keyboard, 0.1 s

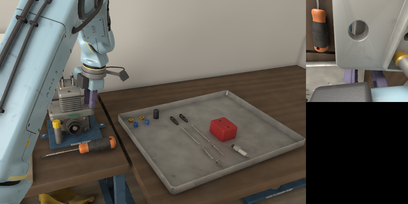R -169 404 725, -14 99 -2, -64 -8 77, 17. Base. Camera 507, 1 48 88, 100 -3 0

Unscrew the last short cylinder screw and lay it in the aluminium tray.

> s1 k1 e10
